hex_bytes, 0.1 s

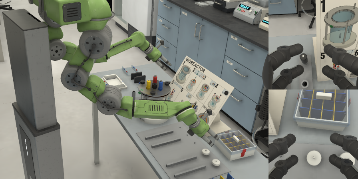R 373 927 1233, 58 75 33, 49 0 -87, 50, tips 19 -33 147, 18 33 147, -18 33 146, -18 -33 147. L 209 816 1762, 67 70 24, 33 1 -95, 30, tips 19 23 147, 18 -23 147, -18 -22 146, -18 22 147. Base. Camera 1033, 2 49 87, 100 -3 0

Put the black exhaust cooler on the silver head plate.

8008008008008008009AF8008008008008008008008008008008008007A47B28DD80E81D7ECC3E800800800800800800800800800800800800800800800
